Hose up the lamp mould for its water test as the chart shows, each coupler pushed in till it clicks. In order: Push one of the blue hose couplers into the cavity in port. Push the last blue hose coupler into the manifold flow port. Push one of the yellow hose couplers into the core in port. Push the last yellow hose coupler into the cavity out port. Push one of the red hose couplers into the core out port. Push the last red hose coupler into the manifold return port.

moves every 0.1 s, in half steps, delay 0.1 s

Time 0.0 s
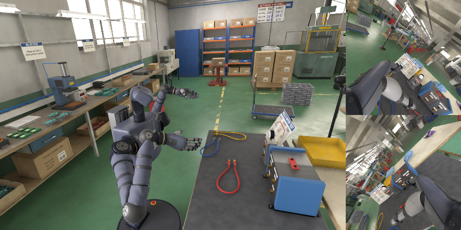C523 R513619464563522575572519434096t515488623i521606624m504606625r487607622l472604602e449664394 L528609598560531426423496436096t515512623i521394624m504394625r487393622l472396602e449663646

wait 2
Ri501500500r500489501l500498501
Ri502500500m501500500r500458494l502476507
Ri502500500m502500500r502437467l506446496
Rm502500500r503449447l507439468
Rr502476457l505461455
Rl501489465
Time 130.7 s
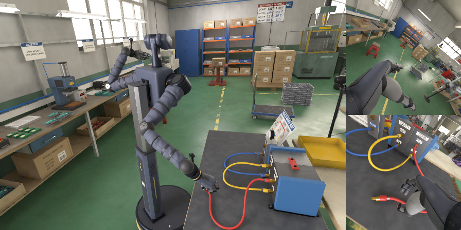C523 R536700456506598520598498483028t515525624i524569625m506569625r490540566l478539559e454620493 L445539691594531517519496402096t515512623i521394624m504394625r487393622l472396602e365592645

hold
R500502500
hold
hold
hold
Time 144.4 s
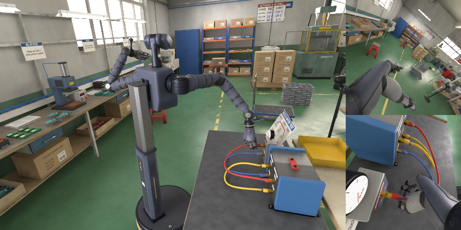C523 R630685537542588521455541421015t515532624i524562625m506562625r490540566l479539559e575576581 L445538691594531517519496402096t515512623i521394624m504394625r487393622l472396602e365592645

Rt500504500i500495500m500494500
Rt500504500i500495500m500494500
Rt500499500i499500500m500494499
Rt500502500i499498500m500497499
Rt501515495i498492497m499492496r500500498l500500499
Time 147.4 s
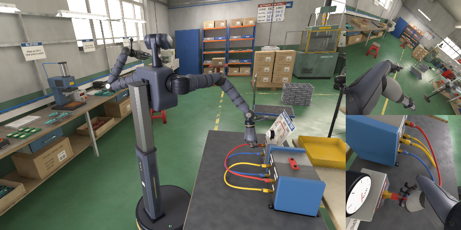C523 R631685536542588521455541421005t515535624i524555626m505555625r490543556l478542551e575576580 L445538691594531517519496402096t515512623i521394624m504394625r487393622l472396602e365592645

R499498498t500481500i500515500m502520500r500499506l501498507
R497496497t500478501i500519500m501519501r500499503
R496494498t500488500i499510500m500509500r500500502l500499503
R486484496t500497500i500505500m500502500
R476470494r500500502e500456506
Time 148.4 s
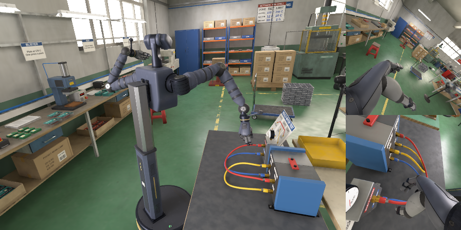C523 R618671533541590517454536419045t515517624i524577625m507577625r490540566l479539559e573557581 L445538691594531517519496402096t515512623i521394624m504394625r487393622l472396602e365592645

R427448486480502504500e458460537
R439458487481502503500e462472533
R451466489484502503500e468480527
R464476492489502502500e474488522
R474484494491502502500e480494517
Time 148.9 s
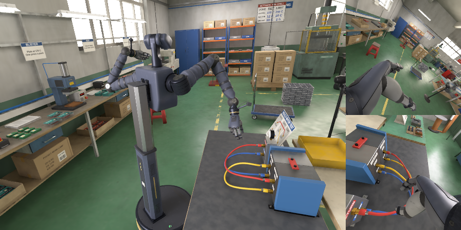C523 R601658529539592501452521415045t515517624i524577625m507577625r490540566l479539559e564546588 L445539692594531517519496402096t515512623i521394624m504394625r487393622l472396602e365592645

R486492496
hold
hold
hold
hold
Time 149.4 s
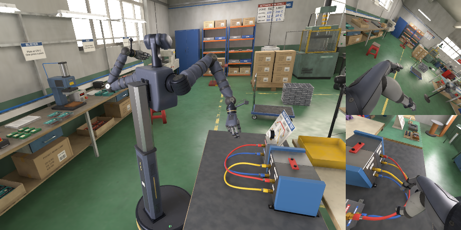C523 R597656528538592497451518415045t515517624i524577625m507577625r490540566l479539559e561545590 L445539691594531517519496402096t515512623i521394624m504394625r487393622l472396602e365592645

hold
hold
hold
hold
hold
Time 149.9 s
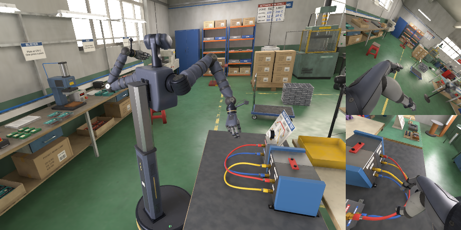C523 R597656528538592497451518415045t515517624i524577625m507577625r490540566l479539559e561545591 L445539691594531517519496402096t515512623i521394624m504394625r487393622l472396602e365592645

done
